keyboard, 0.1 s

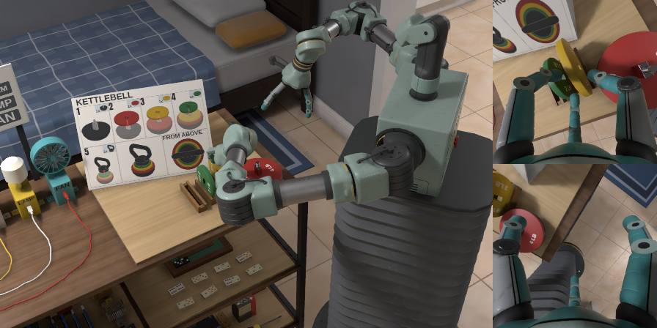R 80 1152 1654, -30 94 12, 81 19 55, 142, tips 0 -84 146, 72 42 146, -73 42 146. L -122 1248 1456, -27 82 51, 87 -3 50, 46, tips 0 31 146, 27 -16 146, -27 -16 147. Base. Camera 2202, -3 65 76, 100 4 0

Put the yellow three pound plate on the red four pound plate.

R> k1 e3 x1 L> a4 f10 w6
